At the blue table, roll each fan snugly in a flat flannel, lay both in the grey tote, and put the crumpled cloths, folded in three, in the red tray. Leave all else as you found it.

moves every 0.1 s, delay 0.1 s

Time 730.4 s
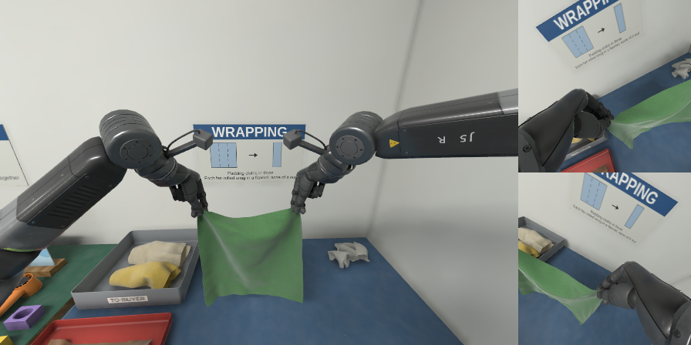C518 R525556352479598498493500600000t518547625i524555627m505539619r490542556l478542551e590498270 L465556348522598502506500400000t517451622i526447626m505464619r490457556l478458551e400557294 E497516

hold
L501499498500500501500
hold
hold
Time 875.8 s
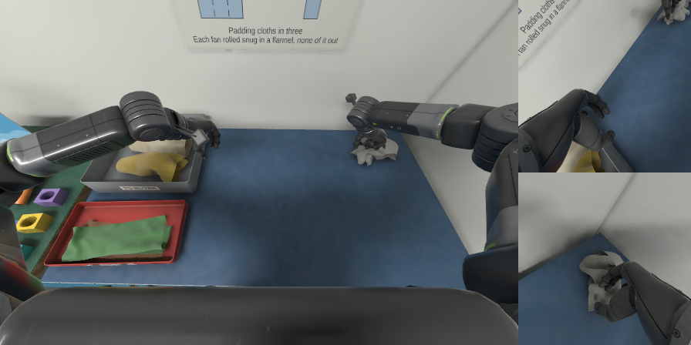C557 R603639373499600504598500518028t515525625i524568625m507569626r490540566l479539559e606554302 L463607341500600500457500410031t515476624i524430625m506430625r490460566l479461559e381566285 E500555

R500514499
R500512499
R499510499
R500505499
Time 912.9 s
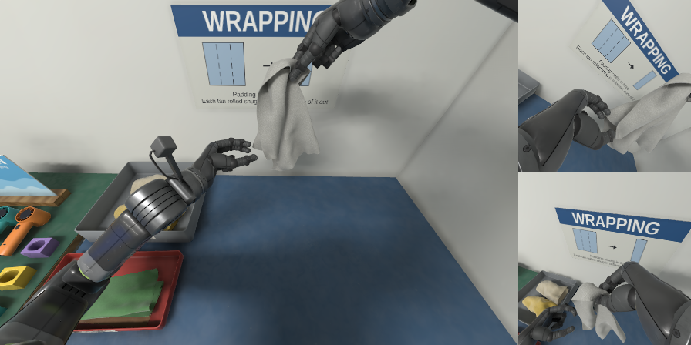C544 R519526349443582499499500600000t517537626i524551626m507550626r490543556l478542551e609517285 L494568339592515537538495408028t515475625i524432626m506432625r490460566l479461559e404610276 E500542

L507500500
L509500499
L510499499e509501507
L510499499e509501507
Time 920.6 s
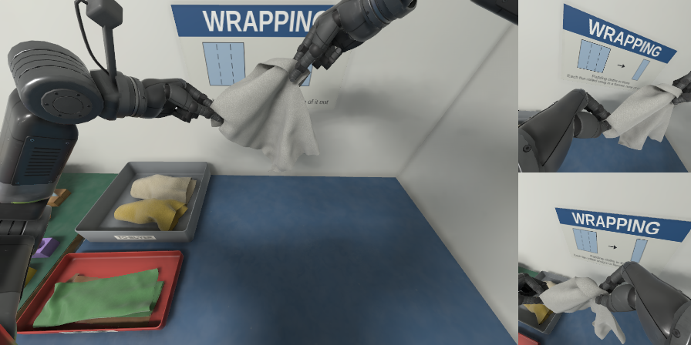C544 R519527348442582500499499600000t517537626i524551626m507551626r490543556l478542551e610518285 L478544342580559511514500401000t514458625i525453625m506449626r490457556l478458551e391573291 E500542

R509519499500500508500 L512476504499503511500
R509522499500500509500 L515474504499503512500
R508523499500500510500 L516475504499503512500
R507524499500499511500 L516477504499503512500
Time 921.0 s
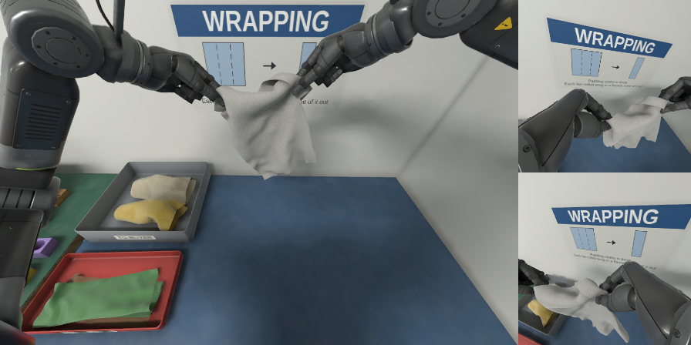C544 R521534349434575500499499600000t517537626i524551626m507550626r490543556l478542551e615524283 L482536343572570507510500401000t514457625i525453625m506449626r490457556l478458551e397562299 E500542

R505523499500500511500 L516478504500503511500
R505524499500500511500 L517479504500503511500
R504524499500500511500e513519490 L519480504500503510500
R504525499500500512500 L521481504500503510500
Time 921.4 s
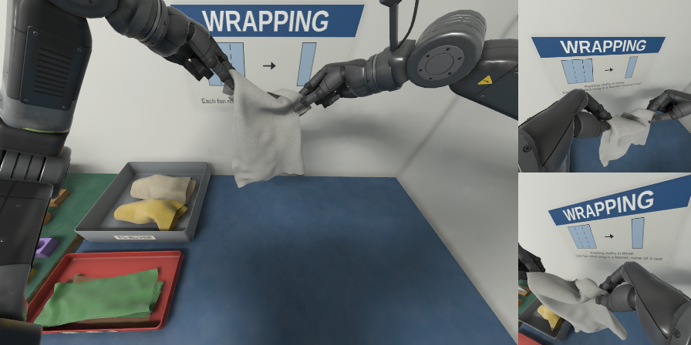C544 R523544349424565500499499600000t517537626i524551626m507550626r490543556l478542551e621534280 L488528345561580503506500400000t514457625i525453625m506449626r490457556l478458551e407550305 E500542

R503524499500500513500 L522483504500503509500
R502521499500500511500 L519487503500503507500
R501516499500500508500 L514490502500502505500
R499508499500500504500 L507494501501501503500
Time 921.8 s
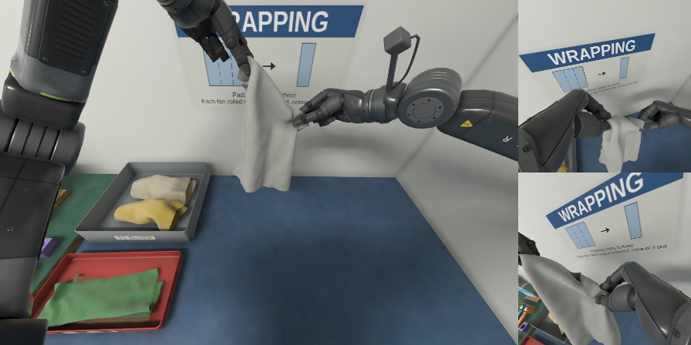C544 R524552349415552499499499600000t517537626i524551626m507550626r490543556l478542551e625541276 L496523347551586500501500400000t514457625i525452625m506449626r490457556l478458551e417540309 E500542

R498502498
hold
hold
hold
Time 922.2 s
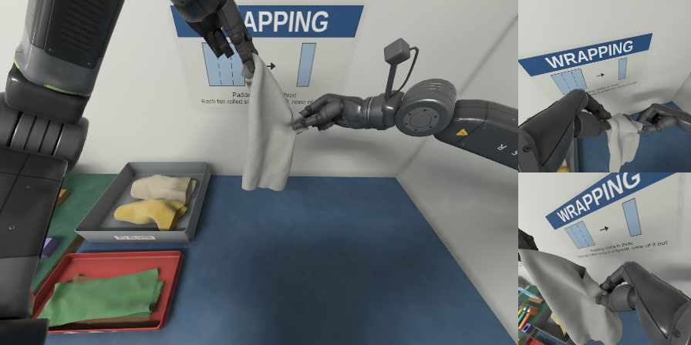C544 R524554349414550499499500600000t517537626i524551626m507550626r490543556l478542551e626543276 L497523348550587501501500400000t514457625i525452625m506449626r490457556l478458551e419537309 E500542

hold
hold
hold
Rt504543477i494480490m497481488
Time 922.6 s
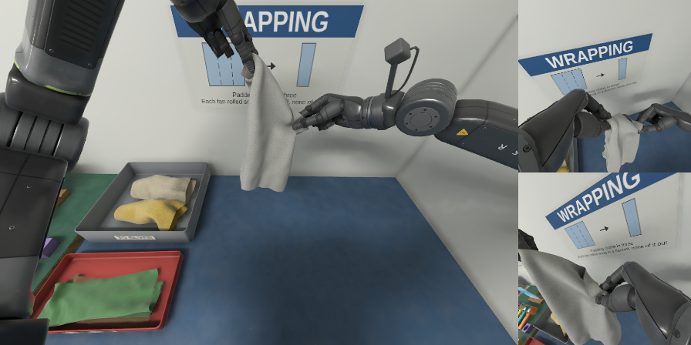C544 R524554349414550499499500600000t517537626i524551626m507550626r490543556l478542551e626543276 L497523348550587501501500400000t514457625i525452625m506449626r490457556l478458551e419537309 E500542

R499499499t501528487i497491495m499492493r500498502l500499501
R500500499t499503496i500510500m499509498r500499504l501498505
R500501499t498488498i500512499m499518499r500498509l501497506
R500501499t498484499i500517499m499518500l501498506
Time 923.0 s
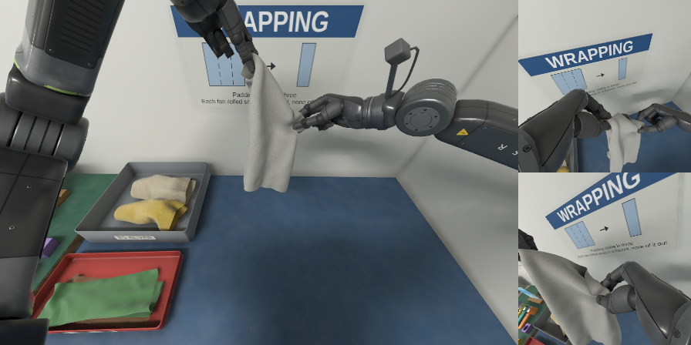C544 R524554349414550499499499600001t517540624i524556626m507555624r490542559l479540554e626543276 L497523348550587501501500400000t514457625i525452625m506449626r490457556l478458551e419537309 E500542

R500501499499500501500r500499505
Rt500494500i500507500m500504500
R500499499t500499500i500501500l500500501
Rr500500501
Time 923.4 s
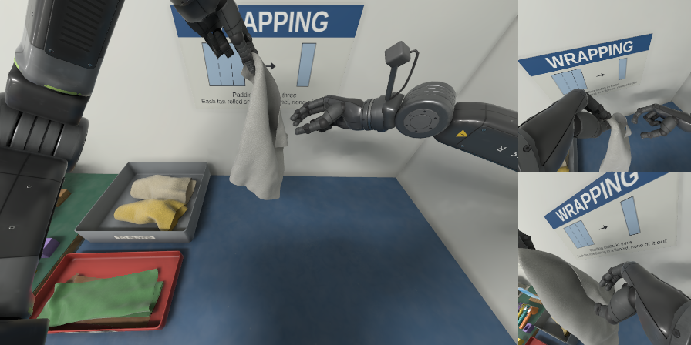C544 R524555349413549499499500600032t515524624i524570625m506570625r490540565l479539559e627544275 L497522348550587501501500400000t514457625i525452625m506449626r490457556l478458551e419537309 E500542

Rm500499501
hold
hold
hold
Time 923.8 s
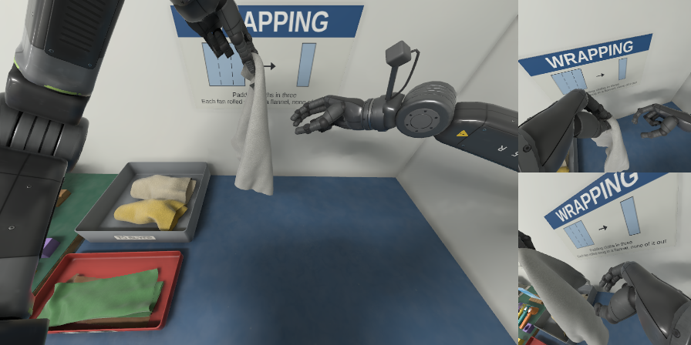C544 R524555349413549499499500600031t515524624i524570625m506570626r490541566l479539559e627544275 L497522348550587501501500400000t514457625i525452625m506449626r490457556l478458551e419537309 E500542

hold
hold
hold
hold
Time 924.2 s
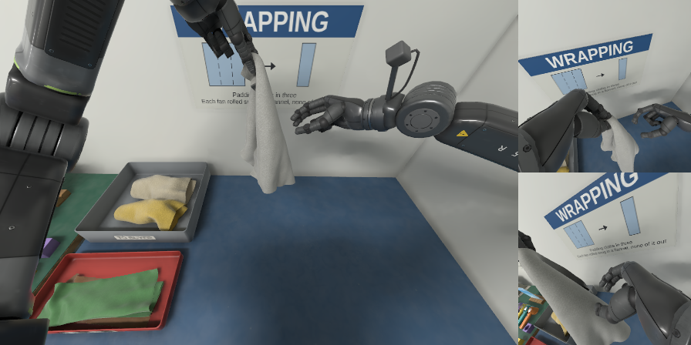C544 R524555349413549499499500600031t515524624i524570625m506569626r490541566l479539559e627544275 L497522348550587501501500400000t514457625i525452625m506449626r490457556l478458551e419537309 E500542

hold
hold
R506497498
R513495498
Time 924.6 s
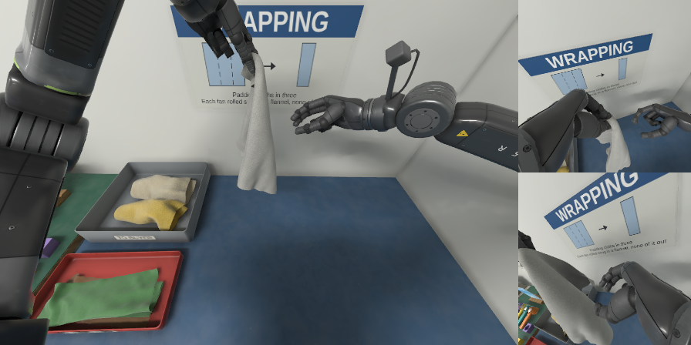C544 R525555349413549499499500600031t515524624i524570625m506569626r490541566l479539559e627544275 L497522348550587501501500400000t514457625i525452625m506449626r490457556l478458551e419537309 E500542

R523494498501500500500
R528495497501500501500 L499499498
R529496497501500502500
R526498497500500502500
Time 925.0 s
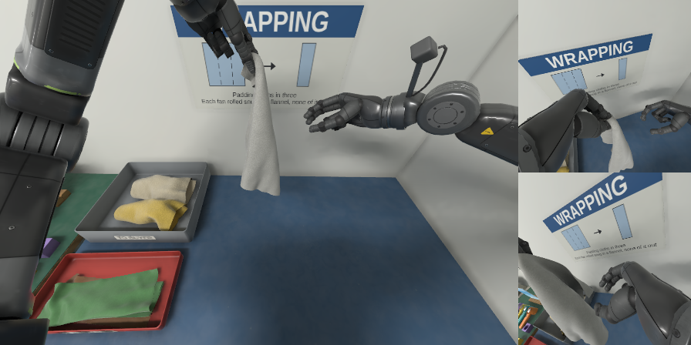C544 R534553348413549499499500600031t515524624i524570625m506569626r490541566l479539559e630546270 L497523347550587501501500400000t514457625i525452625m506449626r490457556l478458551e419537309 E500542

R522501497500500503500
R520506497500500503500
R518511497500500504500
R517517497500500504500
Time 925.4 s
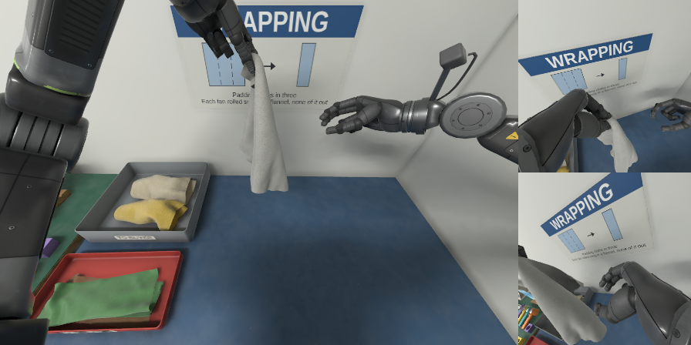C544 R543554348411545500499499600031t515524624i524570625m506569626r490541566l479539559e633549263 L497523348550587501501500400000t514457625i525452625m506449626r490457556l478458551e419538309 E500542

R516524496500500505500
R514529496500500506500
R512534496500500507500
R510537496500500507500
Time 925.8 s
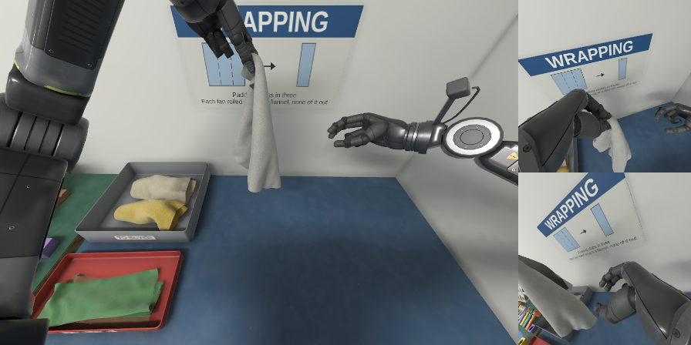C544 R549564347408539499499500600031t515524624i524570625m506569626r490541566l479539559e635554257 L497523348550587501501500400000t514457625i525452625m506449626r490457556l478458551e419538309 E500542

R507533497500500506500
R504526497500500504500
R501514498
hold
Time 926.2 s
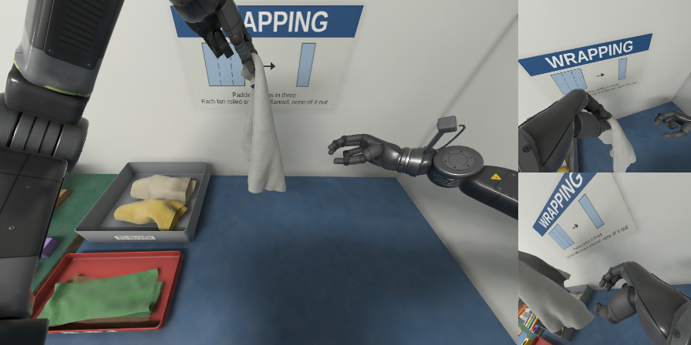C544 R551576346405532499499500600031t515524624i524570625m506569626r490541566l479539559e636559254 L497523348550587501501500400000t514457625i525452625m506449626r490457556l478458551e419538309 E500542

hold
R498499499500500500500
hold
hold
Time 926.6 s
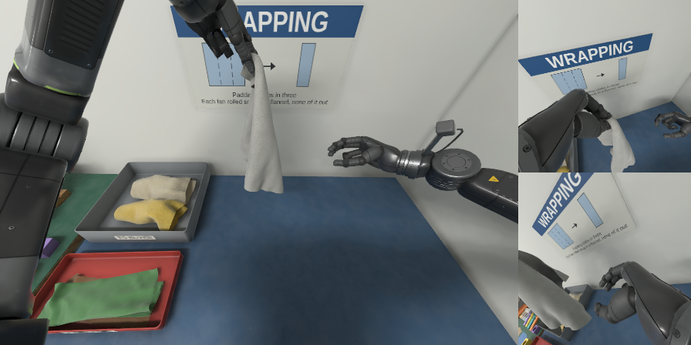C544 R552577346405531499499500600031t515524624i524570625m506569626r490541566l479539559e636559254 L497523348550587501501500400000t514457625i525452625m506449626r490457556l478458551e419538309 E500542

hold
hold
R499499498
hold
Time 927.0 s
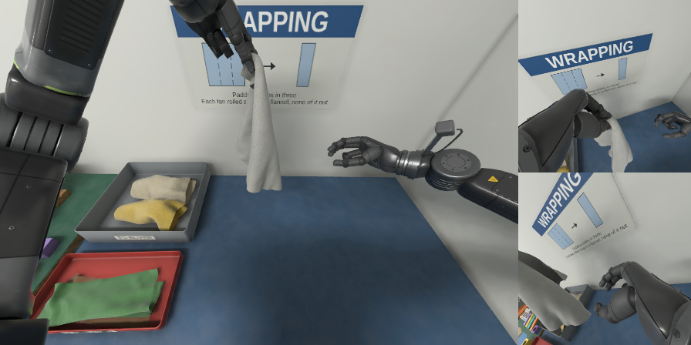C544 R552577346405531499499500600031t515524624i524570625m506569626r490541566l479539559e636559254 L497523348550587501501500400000t514457625i525452625m506449626r490457556l478458551e419538309 E500542

hold
hold
hold
hold
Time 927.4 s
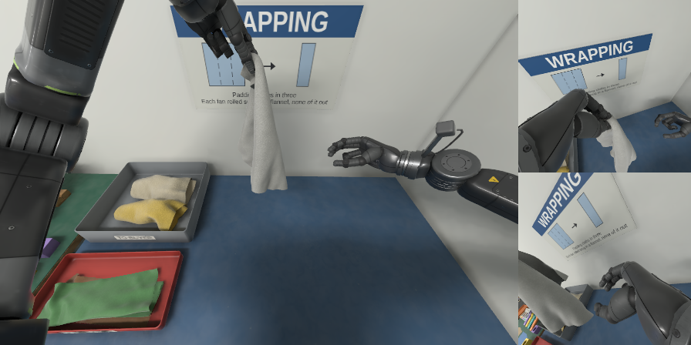C544 R552577346405531499499500600031t515524624i524570625m506569626r490541566l479539559e636559254 L497523348550587501501500400000t514457625i525452625m506449626r490457556l478458551e419538309 E500542

hold
hold
hold
hold
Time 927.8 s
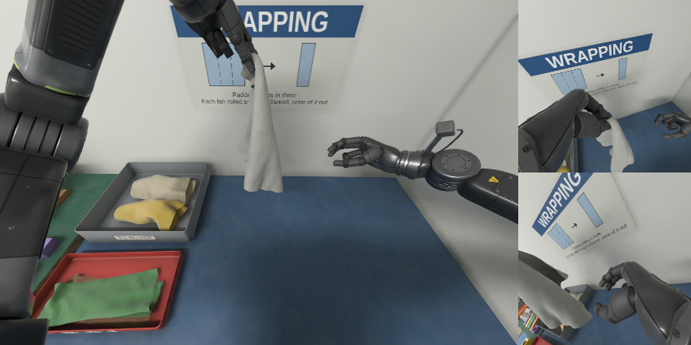C544 R552577346405531499499500600031t515524624i524570625m506569626r490541566l479539559e636559254 L497523348550587501501500400000t514457625i525452625m506449626r490457556l478458551e419538309 E500542

hold
hold
hold
hold
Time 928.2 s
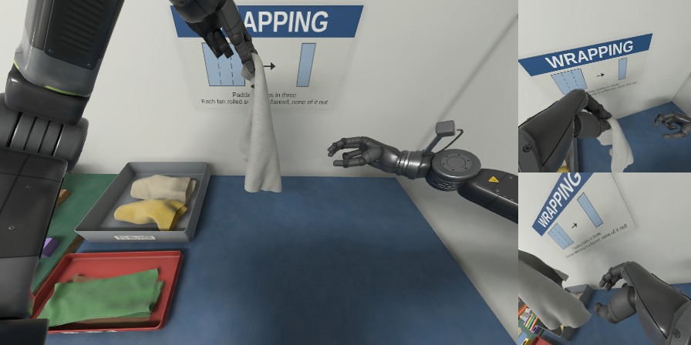C544 R552577346405531499499500600031t515524624i524570625m506569626r490541566l479539559e636559254 L497523348550587501501500400000t514457625i525452625m506449626r490457556l478458551e419538309 E500542

hold
hold
hold
hold
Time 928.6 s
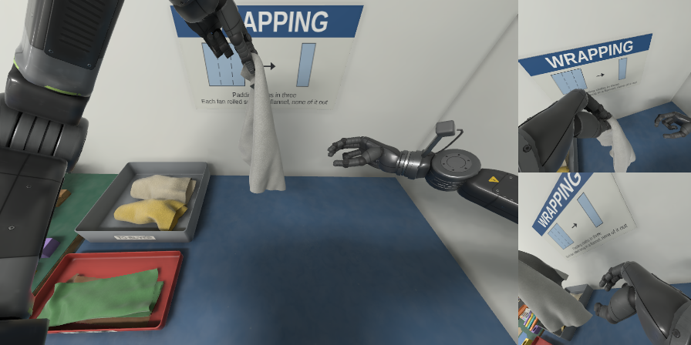C544 R552577346405531499499500600031t515524624i524570625m506569626r490541566l479539559e636559254 L497523348550587501501500400000t514457625i525452625m506449626r490457556l478458551e419538309 E500542

hold
hold
hold
hold
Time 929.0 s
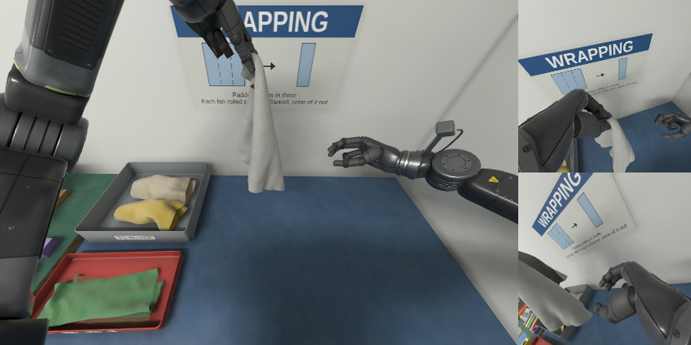C544 R552577346405531499499500600031t515524624i524570625m506569626r490541566l479539559e636559254 L497523348550587501501500400000t514457625i525452625m506449626r490457556l478458551e419538309 E500542

hold
hold
hold
hold
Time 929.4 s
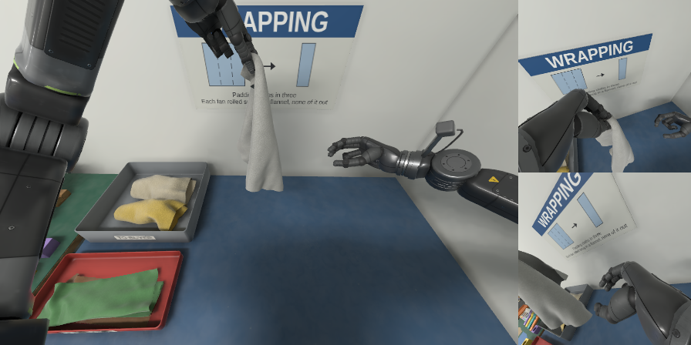C544 R552577346405531499499500600031t515524624i524570625m506569626r490541566l479539559e636559254 L497523348550587501501500400000t514457625i525452625m506449626r490457556l478458551e419538309 E500542

hold
hold
hold
hold
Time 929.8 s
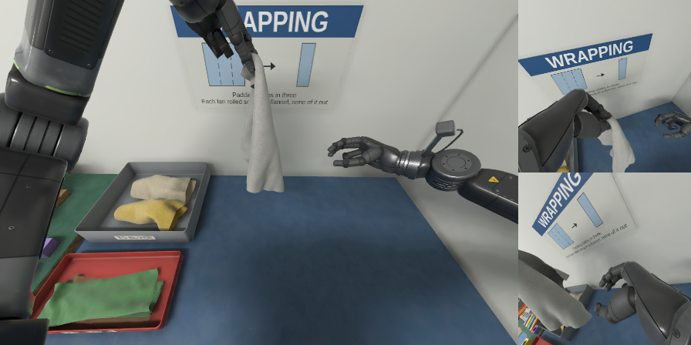C544 R552577346405531499499500600031t515524624i524570625m506569626r490541566l479539559e636559254 L497523348550587501501500400000t514457625i525452625m506449626r490457556l478458551e419538309 E500542

hold
hold
hold
hold
hold
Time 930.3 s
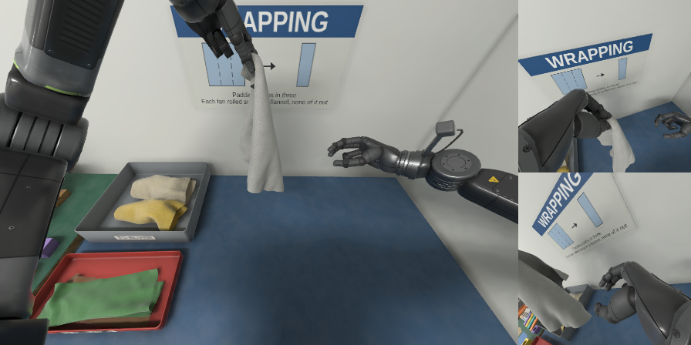C544 R552577346405531499499500600031t515524624i524570625m506569626r490541566l479539559e636559254 L497523348550587501501500400000t514457625i525452625m506449626r490457556l478458551e419538309 E500542

hold
hold
hold
hold
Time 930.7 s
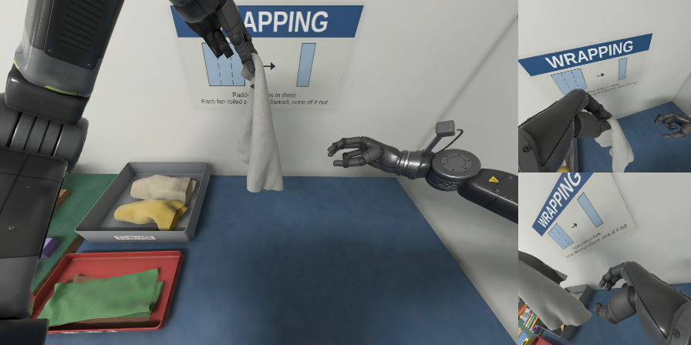C544 R552577346405531499499500600031t515524624i524570625m506569626r490541566l479539559e636559254 L497523348550587501501500400000t514457625i525452625m506449626r490457556l478458551e419538309 E500542

hold
hold
hold
hold
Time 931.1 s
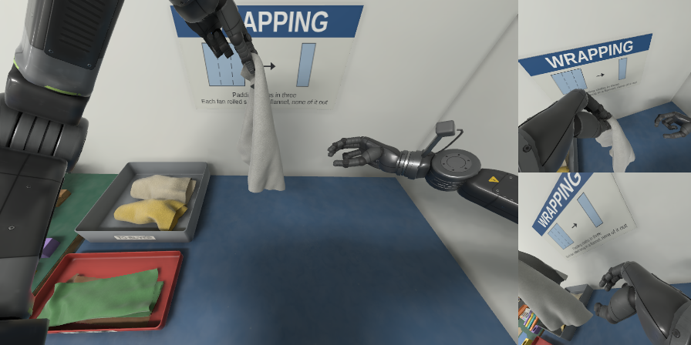C544 R552577346405531499499500600031t515524624i524570625m506569626r490541566l479539559e636559254 L497523348550587501501500400000t514457625i525452625m506449626r490457556l478458551e419538309 E500542

hold
hold
hold
hold
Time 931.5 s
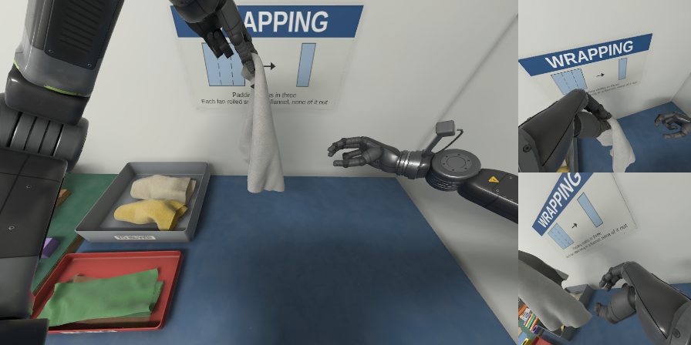C544 R552577346405531499499500600031t515524624i524570625m506569626r490541566l479539559e636559254 L497523348550587501501500400000t514457625i525452625m506449626r490457556l478458551e419538309 E500542

hold
hold
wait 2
L498498498500503500500
L498498497500506500500
